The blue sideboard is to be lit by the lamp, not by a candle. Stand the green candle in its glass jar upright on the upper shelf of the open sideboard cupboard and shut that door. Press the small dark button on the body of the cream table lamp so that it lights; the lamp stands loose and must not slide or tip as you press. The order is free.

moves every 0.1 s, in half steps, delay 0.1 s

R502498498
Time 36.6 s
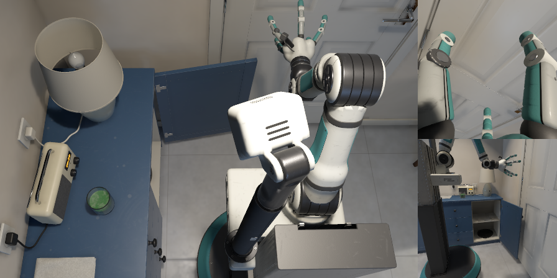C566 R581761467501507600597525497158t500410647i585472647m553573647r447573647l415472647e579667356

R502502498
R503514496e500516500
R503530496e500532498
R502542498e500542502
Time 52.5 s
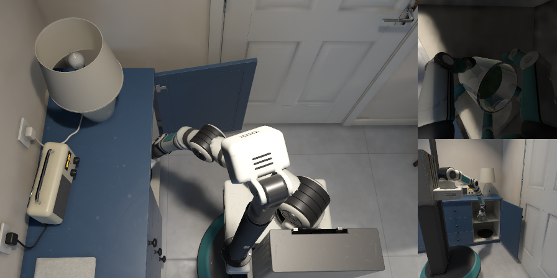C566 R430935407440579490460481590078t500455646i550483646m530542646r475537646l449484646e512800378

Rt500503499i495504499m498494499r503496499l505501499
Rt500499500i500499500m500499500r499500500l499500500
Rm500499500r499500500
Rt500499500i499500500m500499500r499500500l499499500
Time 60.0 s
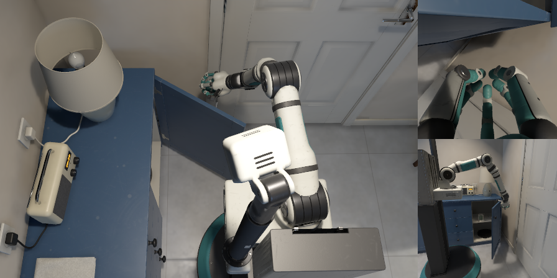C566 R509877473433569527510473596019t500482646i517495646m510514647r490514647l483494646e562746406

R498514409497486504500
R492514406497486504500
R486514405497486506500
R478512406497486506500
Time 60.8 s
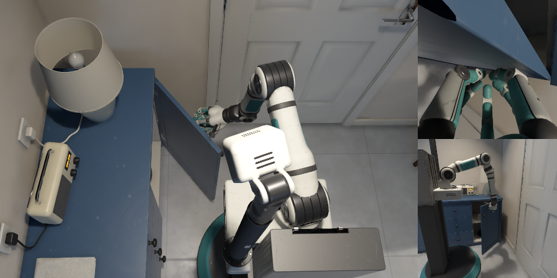C566 R500883433424564510492476597019t500482646i516496646m510514647r490514647l483494646e555744403

R450508419499484504500i502498501
R447508426499486504500
R446508432499486504500
R445506442499488504500
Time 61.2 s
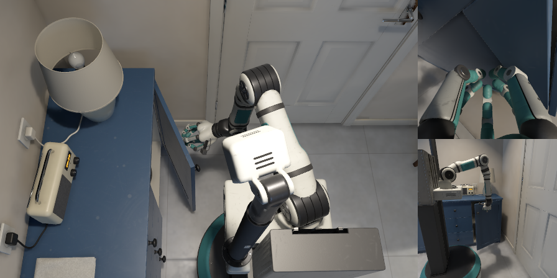C566 R488885416422562501482475595019t500482646i517494647m510514647r490514647l483494646e544746400

R446504450499490504500
R447502457499490504500
R448502463499492504500
R452502469500494502500
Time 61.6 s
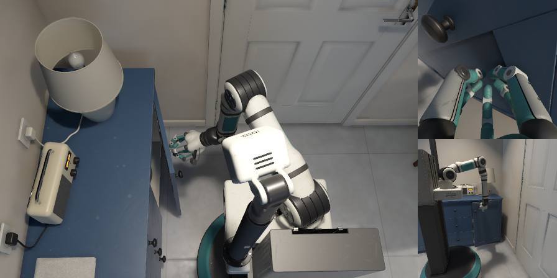C566 R475886406420560495476475594019t500482646i517494646m510514647r490514647l483494646e534748395

R457500474502496502500
R460498479502496502500
R464498483500496502500
R467498488
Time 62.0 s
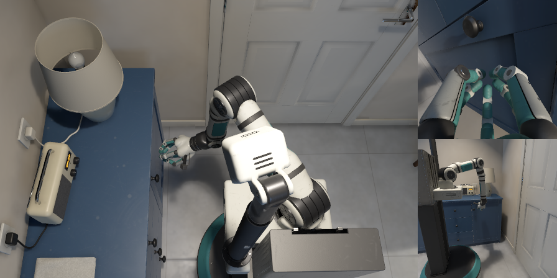C566 R466887402420559493473475593019t500482646i517494647m510514647r490514647l483494646e528749391

R471498488500500502500
R475498493
R476498495
R484498496
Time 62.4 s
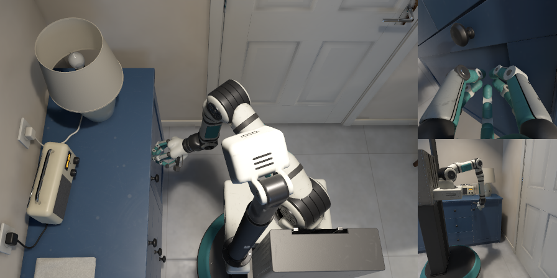C566 R460887400419559493473475593018t500482646i516494646m509513646r490514647l483494646e524750389

R490498497
R492498497m503502501
Ri502501501
Ri503501501m505503502
Ri504501502m506503503
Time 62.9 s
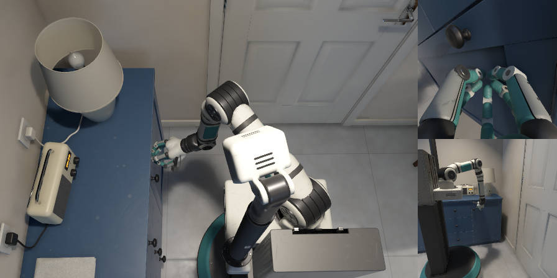C566 R459887400419559493474475593017t500482646i514494645m507513644r490514647l483494646e524750388

R500498500i505501502m507504503
R517492506i505501503m508504504
R541482513500498500500i505501502
R563468527502496500500i501500500m503502501
R571452540506494503500i499499499m498499499
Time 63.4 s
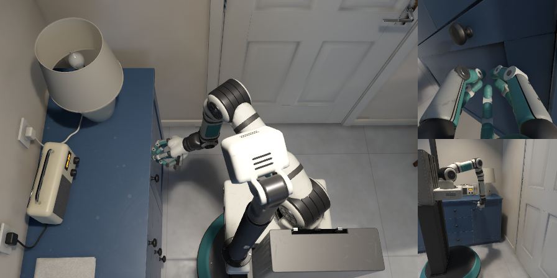C566 R465884402419559492472475593022t500482646i519495647m514516648r490514647l483494646e530746392

R556436552507490507500
R531424559511484508500m497499499
R510420560515482508500
R502418561515480510500
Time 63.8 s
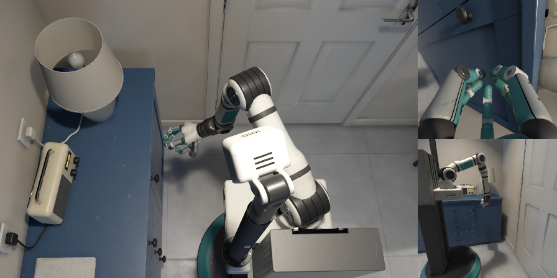C566 R474870414418556489466467588020t500482646i518494646m511515647r490514647l483494646e542737394

R500416563515480510500
R500414563515480510500
R494416560515482510500
R488420559515482510500
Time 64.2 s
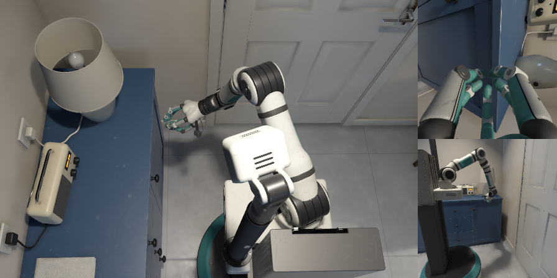C566 R474852428416551483456454577020t500482646i518494646m511515647r490514647l483494646e548730393

R474428557513484510500
R459438553509486507500
R442450545507490505500
R430464537505494505500
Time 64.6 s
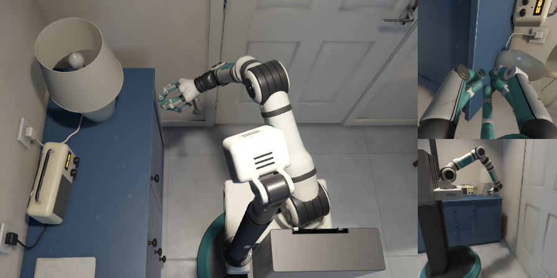C566 R467837440415548477451445568020t500482646i518494646m511515647r490514647l483494646e547731393

R424476528
R422484522502500502500
R421488520
R425490518
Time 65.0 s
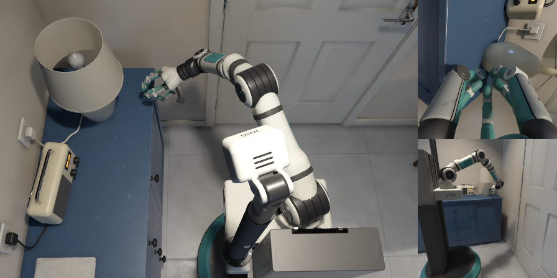C566 R449833446415547476450443565020t500482646i518494646m511515647r490514647l483494646e540738394

R442492514
R461494507
R481496504
hold
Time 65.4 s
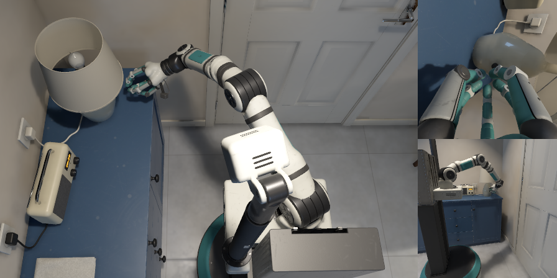C566 R438832449415547476450443566020t500482646i518494646m511515647r490514647l483494646e535743394

R502496498
hold
Rt500501500
Rt500508499i500501502m500500502r500501502l499501502
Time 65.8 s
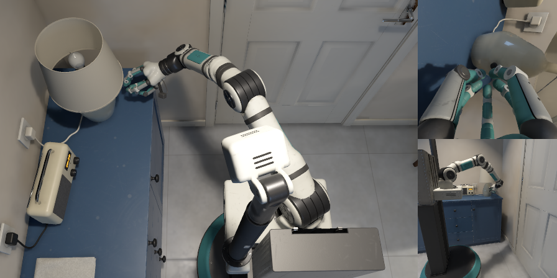C566 R437832450415547476450443566020t500482646i518494646m511515647r490514647l483494646e535743394

Rt500521497i501502504m500501504r499503505l499503503
Rt500534489i511500508m505508508r499505506l491502508
Rt500534485i510500507m505508507r499506506l492503506
Ri505501504m502504504r498505504l492501505
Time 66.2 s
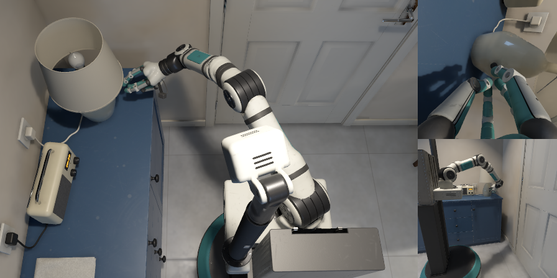C566 R437832450415547476450443566028t500515638i527494654m515522655r488520653l475497654e535743394

Ri498502501m499498501r500501502l499502501
Ri496502499r502498500l504502499
Rt500497502i494501496m497496497r503496496l507501496
Rt500489508i494500485m497495485r502495485l507499485
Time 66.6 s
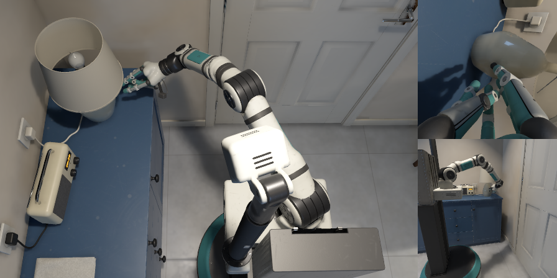C566 R437832450415547476450443566031t500524631i523497654m514520655r489520654l477499654e535743394

Rt500486510i498497468m499498467r498499467l501495467
Rt500483511i503496460m504505459r495503460l497494461
Rt500486509i508495473m504508468r496506471l491494473
Rr498506483l492496486
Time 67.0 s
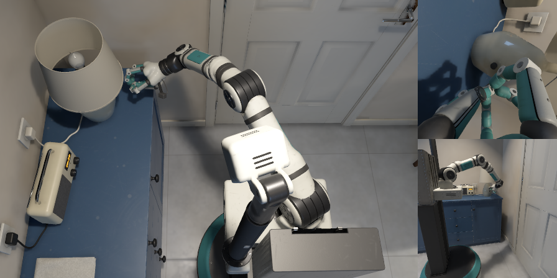C566 R437832450415547476450443566019t500508643i520494614m514518614r487517614l480494614e535743394

Rt500492504m502504495
Ri503499497m501502498r499503497l497499497
R500498498t500496502i502499496
R491504491
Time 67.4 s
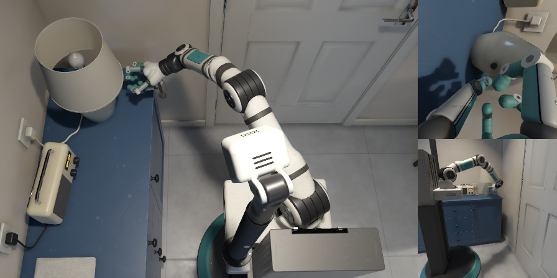C566 R437832450415547476450443566020t500500646i525492610m516522608r484522608l475492608e535743394

R482508485
R472510482
R468508482
R470504484
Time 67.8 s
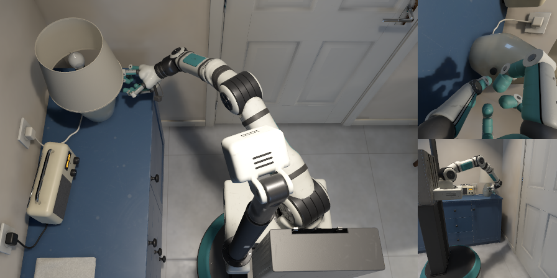C566 R431834446415547476450443566020t500500646i525491608m516522608r484522608l474492608e532745393

R477500489
R487498494
R495496495
R498496498
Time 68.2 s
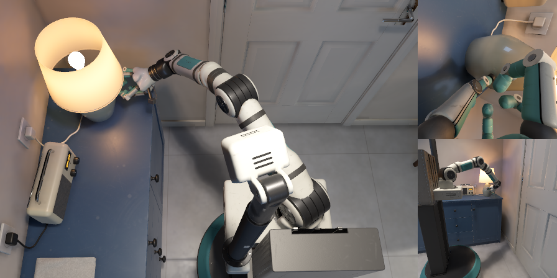C566 R428835445415547477450443566020t500500646i525491608m516522608r484522608l474492608e530746392

hold
hold
R514498500
R532496504
R556494505500502500500
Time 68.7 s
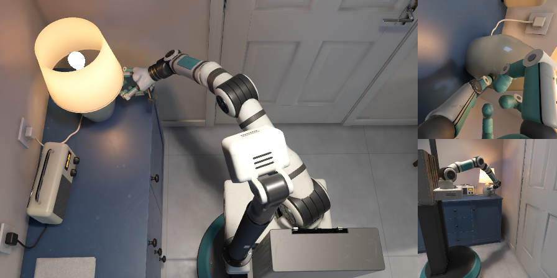C566 R429835446415547476450443566020t500500646i525491608m516522608r484522608l474492608e532745392

R574492504498504498500
R587490497499508496500
R590486488499512494500
R593484482497514492500
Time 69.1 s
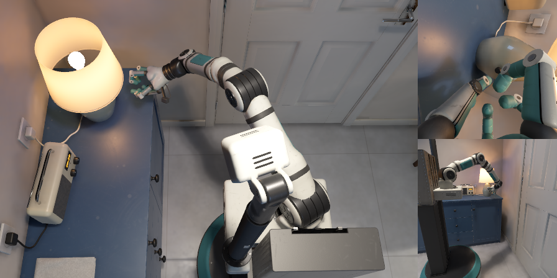C566 R446833446415548480453445568020t500500646i525491608m516522608r484522608l474492608e540734391

R589486482497514492500
R571490485497512494500
R550492490499508496500
R525494495
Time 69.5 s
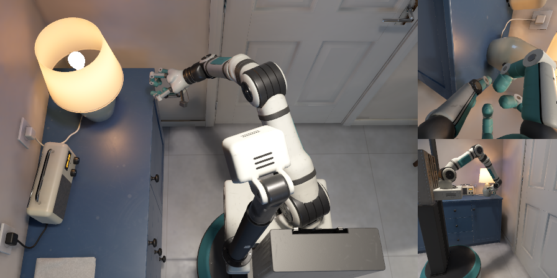C566 R463831443416552488457448574020t500500646i525491608m516522608r484522608l474492608e548723388

R508496497
hold
hold
Ri500500501m500500501l500500501
Rt500487505i504499511m502503511r498502511l497499511
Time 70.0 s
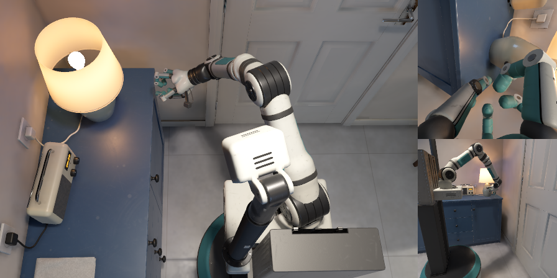C566 R465831443416553489458449574020t500500646i525491608m516522608r484522608l474492608e548723387

Rt500458510i519494531m512516531r488516531l481494531
Rt500434506i544486537m527537537r473537537l456486537
Rt500428495i553483525m533544525r467545525l448483525
Ri537488508m523531508r477531508l463488508
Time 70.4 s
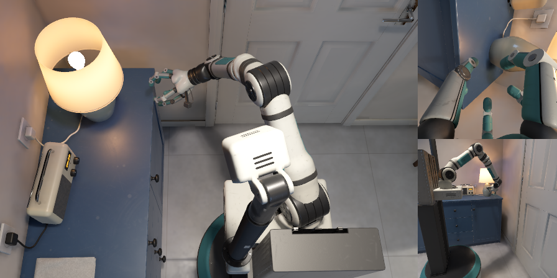C566 R465831443416553489457449574118t500435655i565479648m540555648r460556648l435479648e548723388

hold
Rt500492496i508498498m505507498r495507498l492497498
Rt500496498
Rt500497499i504499499
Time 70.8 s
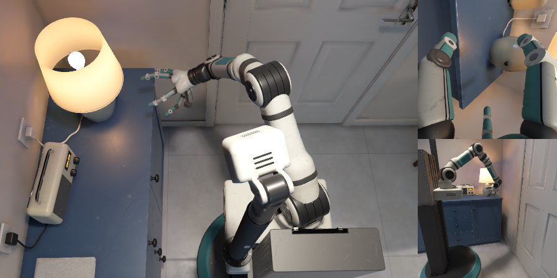C566 R465831443416553489457449574158t500410647i585473647m552572646r447572647l416473647e548723388

Rr499501500
Rt500501500
Rt500501500
hold
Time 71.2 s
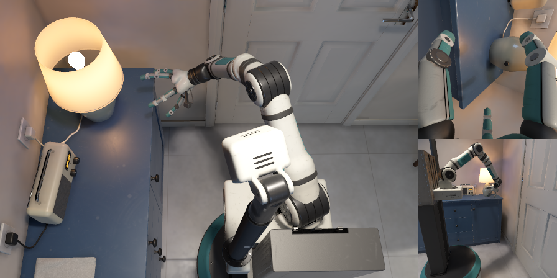C566 R465831443416553489457449574158t500410647i585473646m553572646r447573647l415473646e548723388

hold
hold
hold
hold
